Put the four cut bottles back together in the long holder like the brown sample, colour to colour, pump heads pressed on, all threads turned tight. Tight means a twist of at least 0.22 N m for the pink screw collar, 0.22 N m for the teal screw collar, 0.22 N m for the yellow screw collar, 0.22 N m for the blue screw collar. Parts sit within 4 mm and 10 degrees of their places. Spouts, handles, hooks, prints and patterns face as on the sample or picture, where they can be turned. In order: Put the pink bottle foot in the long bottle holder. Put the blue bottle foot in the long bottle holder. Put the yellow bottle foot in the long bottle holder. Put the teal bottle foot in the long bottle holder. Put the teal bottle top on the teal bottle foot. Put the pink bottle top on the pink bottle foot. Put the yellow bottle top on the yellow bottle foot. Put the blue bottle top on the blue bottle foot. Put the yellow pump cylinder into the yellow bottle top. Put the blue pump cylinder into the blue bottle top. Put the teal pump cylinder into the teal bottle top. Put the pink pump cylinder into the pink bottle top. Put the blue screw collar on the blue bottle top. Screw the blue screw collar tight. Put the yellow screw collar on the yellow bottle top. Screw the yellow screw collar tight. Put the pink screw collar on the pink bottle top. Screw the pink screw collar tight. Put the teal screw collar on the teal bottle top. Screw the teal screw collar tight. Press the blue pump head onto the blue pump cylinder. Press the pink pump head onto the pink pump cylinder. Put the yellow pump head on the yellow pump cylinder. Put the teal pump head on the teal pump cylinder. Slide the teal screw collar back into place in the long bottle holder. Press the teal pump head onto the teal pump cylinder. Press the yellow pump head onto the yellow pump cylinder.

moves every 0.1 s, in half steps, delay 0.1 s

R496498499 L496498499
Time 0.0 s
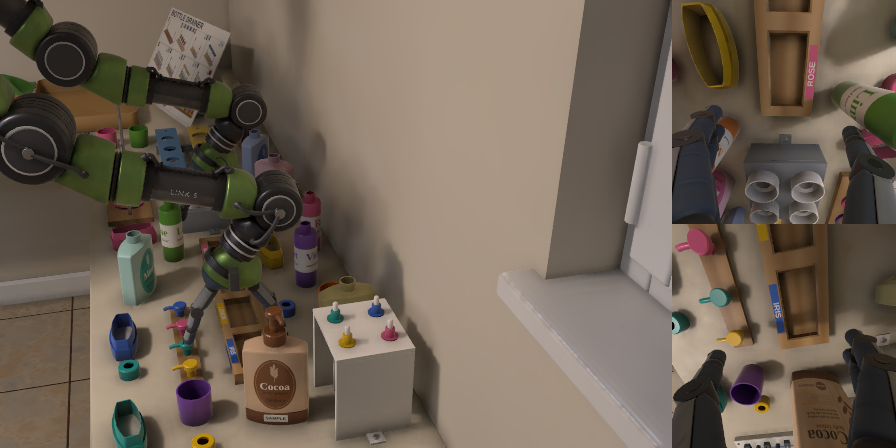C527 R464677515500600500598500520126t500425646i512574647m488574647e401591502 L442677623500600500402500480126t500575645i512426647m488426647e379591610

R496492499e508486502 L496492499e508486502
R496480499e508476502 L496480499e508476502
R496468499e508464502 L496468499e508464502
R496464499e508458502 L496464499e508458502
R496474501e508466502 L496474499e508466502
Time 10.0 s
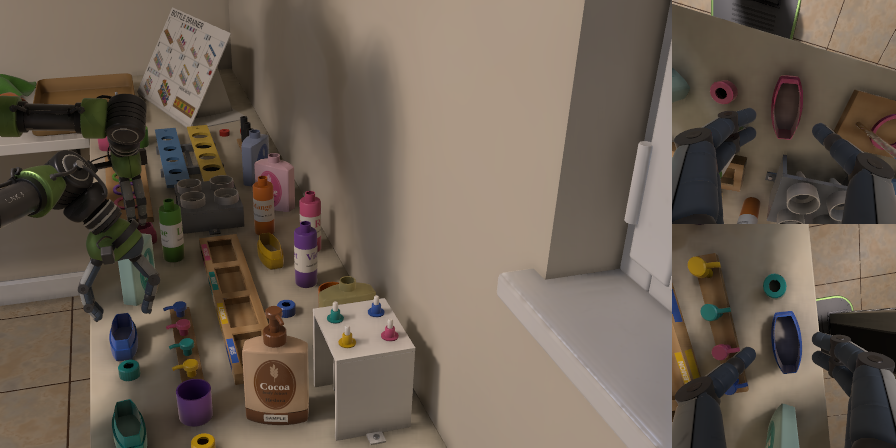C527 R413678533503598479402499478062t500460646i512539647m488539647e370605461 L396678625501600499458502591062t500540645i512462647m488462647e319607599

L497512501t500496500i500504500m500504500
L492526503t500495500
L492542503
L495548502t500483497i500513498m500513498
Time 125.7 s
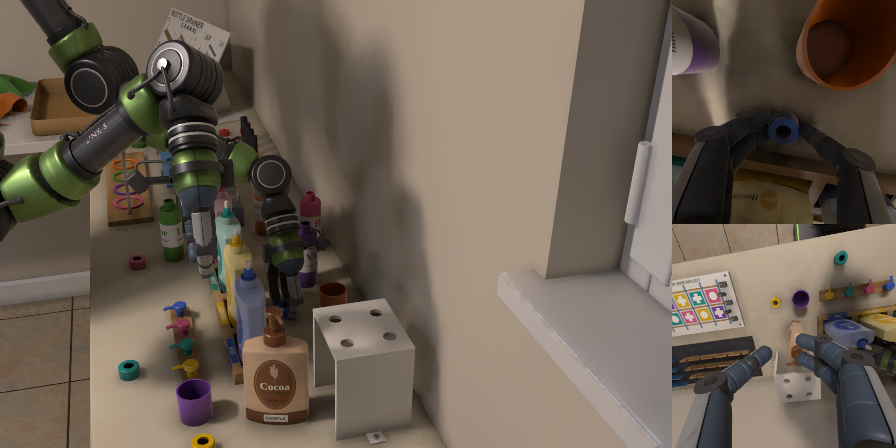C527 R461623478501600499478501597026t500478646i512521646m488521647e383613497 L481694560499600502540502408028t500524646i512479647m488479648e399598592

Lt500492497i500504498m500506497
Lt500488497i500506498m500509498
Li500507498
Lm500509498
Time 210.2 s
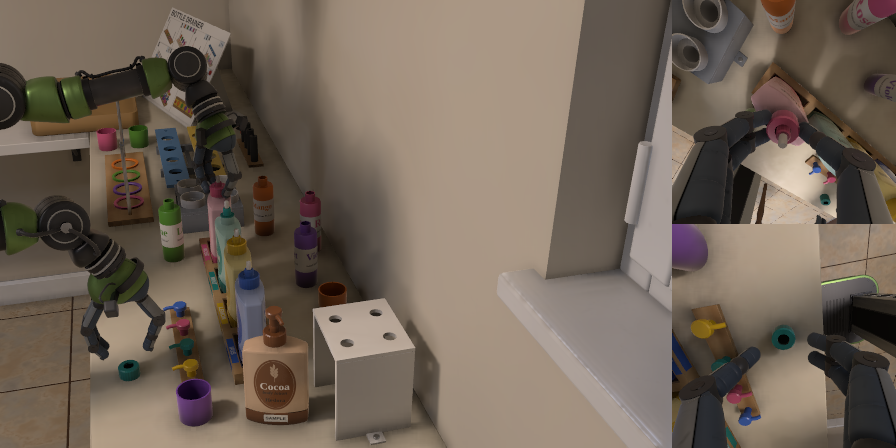C527 R420683513498600499402498480052t500465645i512534646m488534647e329610469 L445657610498600502570503428026t500522645i512479646m488480647e350607596

L498498499500620500500t500491497i500508498m500508497
L498498499500618500500t500492498i500507498m500507498
L498498499498602499500
L498498499498582499500t500493498m500506498
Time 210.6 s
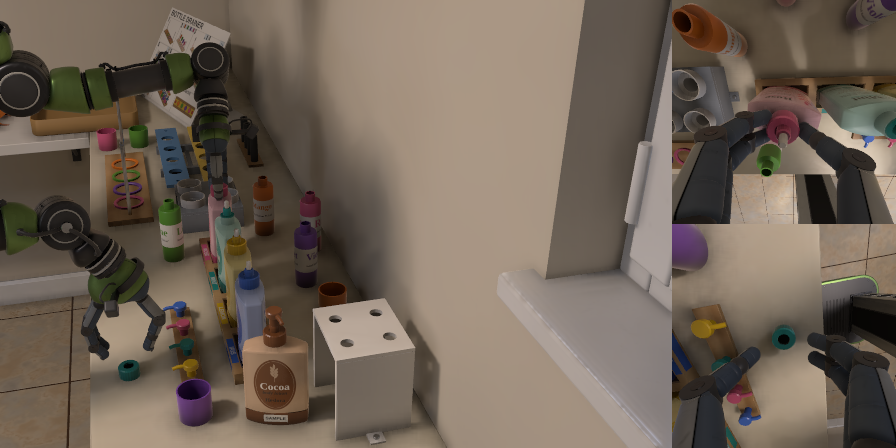C527 R420683513498600499402498480052t500465645i512534646m488534647e329610469 L445658610500600503500503400026t500522645i512479646m488480647e362600600

L496498499500550500500
L498498499500524500500
hold
hold
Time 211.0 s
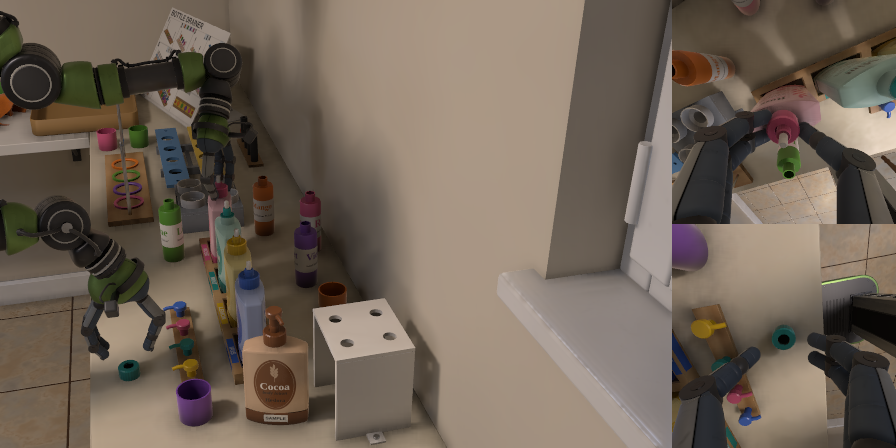C527 R420683513498600499402498480052t500465645i512534646m488534647e329610469 L445658610501600502478502403026t500522645i512479646m488480646e365598601

L498498499
Lt500495499i500505499m500505499
Lt500498500i500502500m500502500
Lt500501500i500499500m500499500
Lt500502500i500498500m500498500
Lt500503500i500497500m500497500
Lt500503500i500497500m500497500
Lt500502500
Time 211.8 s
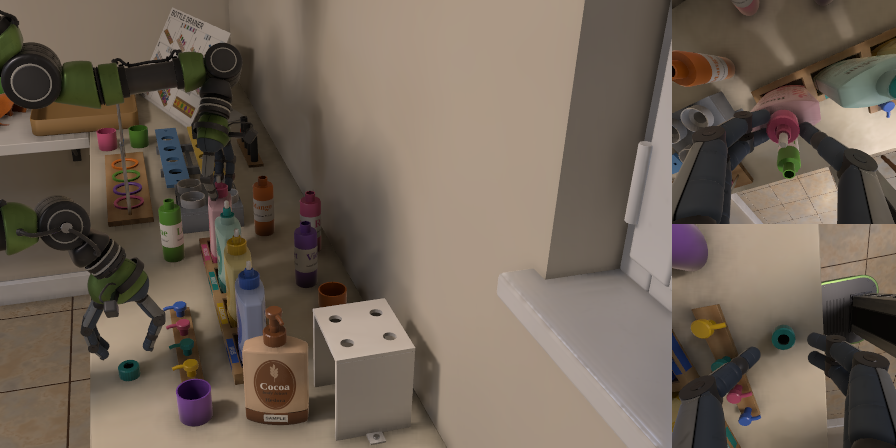C527 R420683513498600499402498480052t500465645i512534646m488534647e329610469 L445657610501600502478502402031t500525645i512476647m488478647e365598601

Lm500497500
L498498499500498500500
L498498499500480500500t500501500
L498498499500456500500
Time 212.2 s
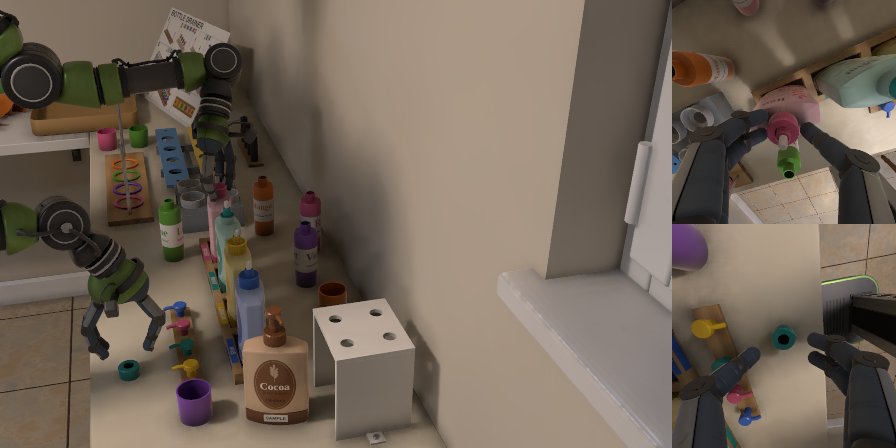C527 R420683513498600499402498480052t500465645i512534646m488534647e329610469 L445658610501600502479502402036t500527645i512474647m488474647e365599601

L498498499500424500500
L498500499500400500500
L498498499500386500500
L498498499500382500500
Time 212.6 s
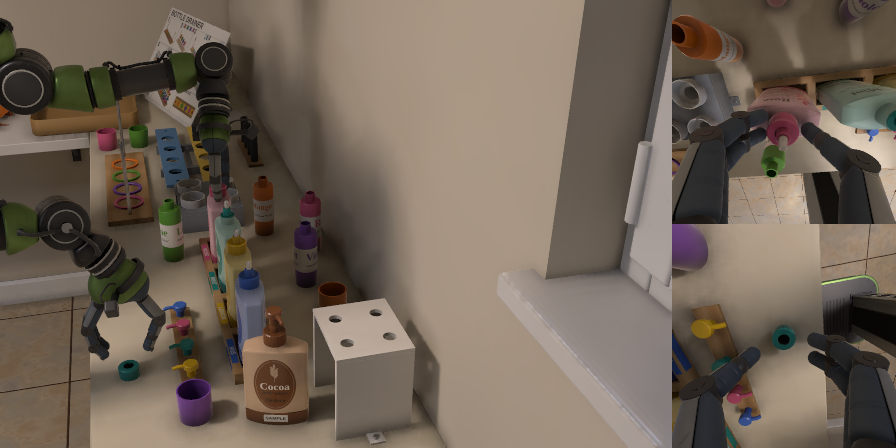C527 R420683513498600499402498480052t500465645i512534646m488534647e329610469 L445658610499600502523502403037t500528645i512474647m488474647e357603599

L498498499500380500500
L499498497501380498500
L498500499501380498500
L498498499501384498500
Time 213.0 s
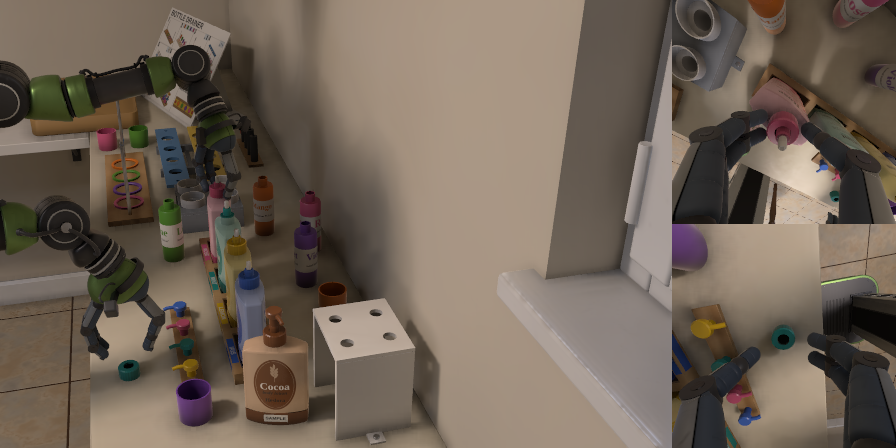C527 R420683513498600499402498480052t500465645i512534646m488534647e329610469 L445658610497600501581503442037t500528645i512474647m488474647e348607595

L498498499501398498500
L499498497501418498500
L501498498501450498500
hold
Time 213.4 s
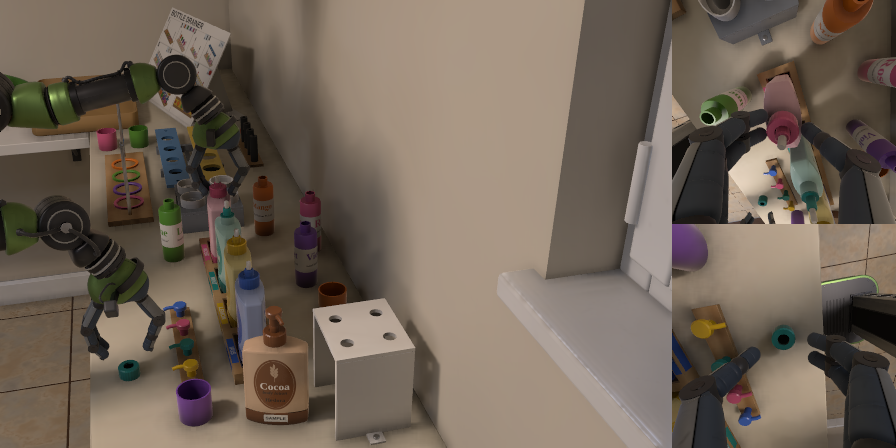C527 R420683513498600499402498480052t500465645i512534646m488534647e329610469 L445657610498600500600502495037t500528645i512474647m488474647e344609592

hold
L496500499500498500500
hold
hold
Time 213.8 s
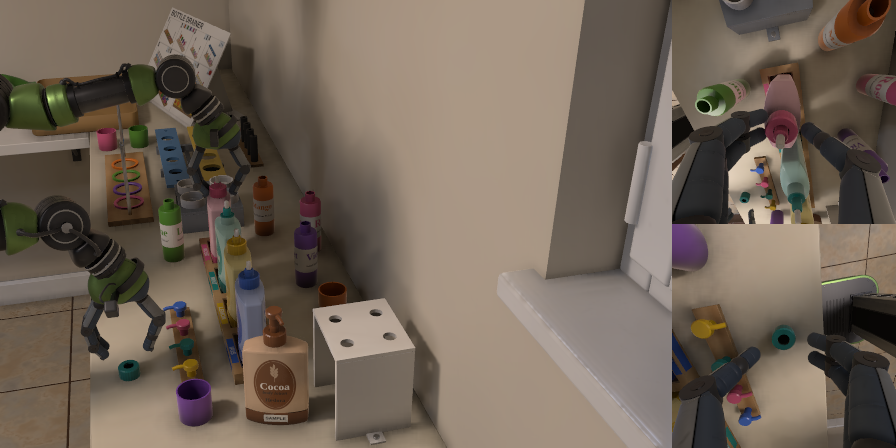C527 R420683513498600499402498480052t500465645i512534646m488534647e329610469 L445658610498600500600502502037t500528645i512474647m488474647e344609592

L498498499t500496500i500505500m500505500
Lt500495500i500506500m500506500
Lt500495500m500506500
Lt500495500i500506500m500506500
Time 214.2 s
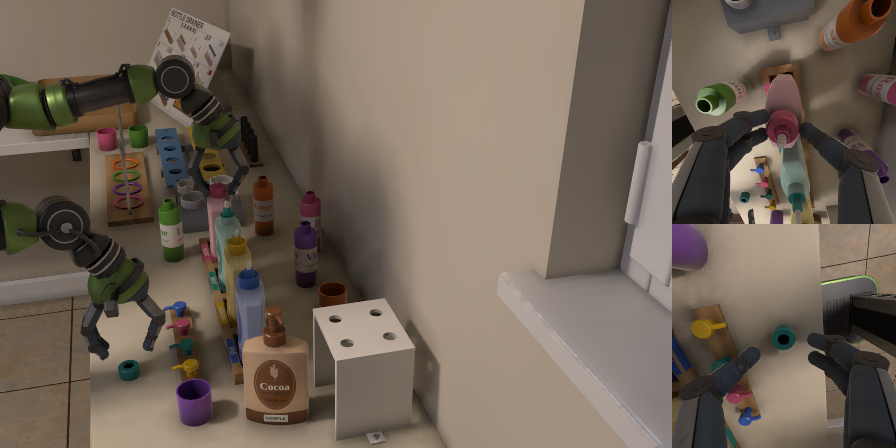C527 R420683513498600499402498480052t500465645i512534646m488534647e329610469 L445658610498600500600502502030t500525645i512477647m488477647e344609592

Lt500499499i500502499m500502499
Lt500495498i500504498m500504498
Lt500491497i500507498m500507498
Lt500488496i500509497m500508497
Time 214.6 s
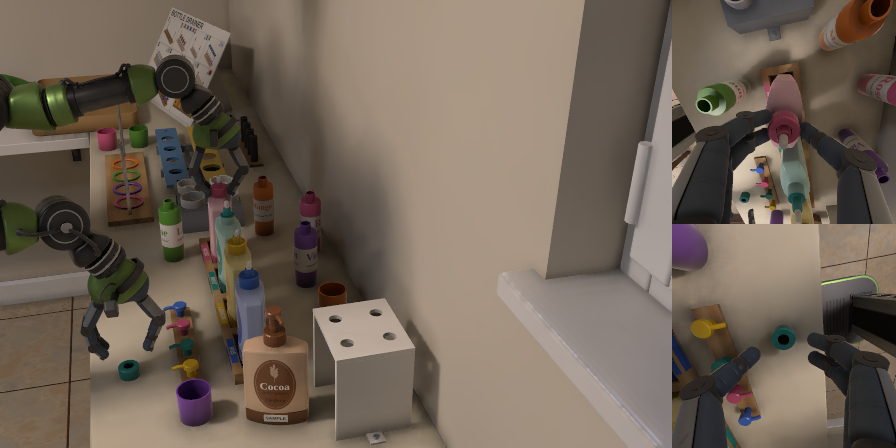C527 R420683513498600499402498480052t500465645i512534646m488534647e329610469 L445658610498600500600502502027t500523645i512479647m488480647e344609592

hold
hold
L498498499500504500500t500490497m500508498
L498498499500522500500
L498498499500546500500
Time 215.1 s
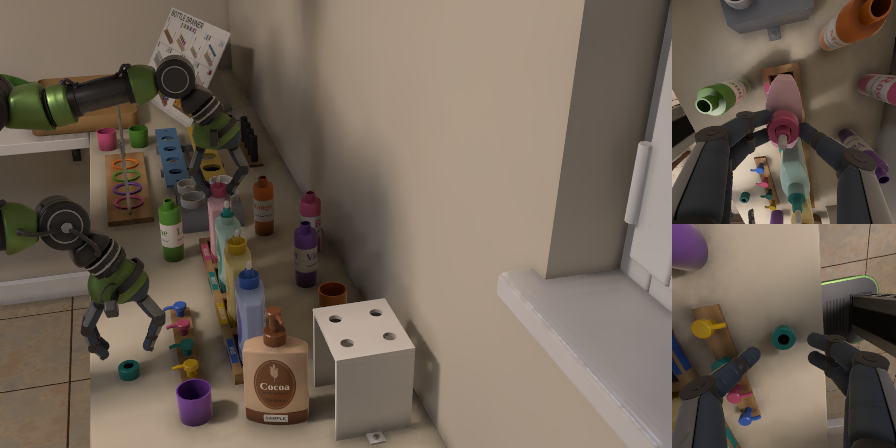C527 R420683513498600499402498480052t500465645i512534646m488534647e329610469 L445658610498600500600502500026t500522645i512479647m488480646e344609592

L496498500500576500500
L496500499500598500500
L498500499498614499500
L500498500498620499500
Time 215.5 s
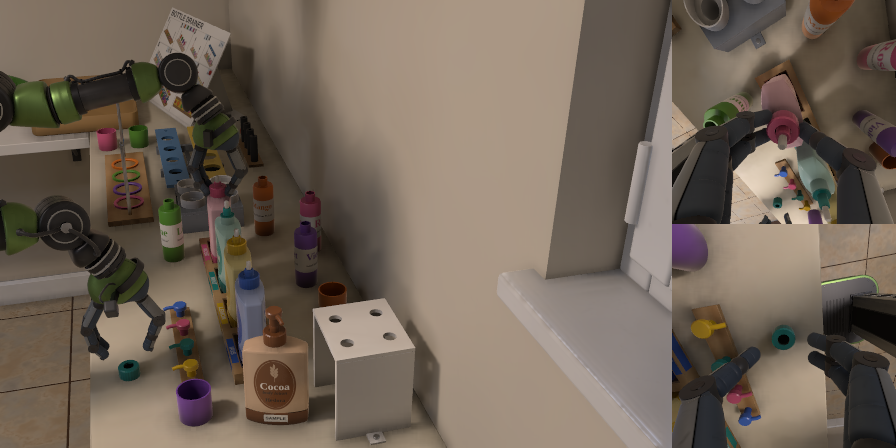C527 R420683513498600500402498480052t500465645i512534646m488534647e329610469 L445658610497600501590503457025t500522645i512479647m488480647e348607594

L500498500498620499500
L498498499498620499500
L498498499500620500500
L498498499500618500500
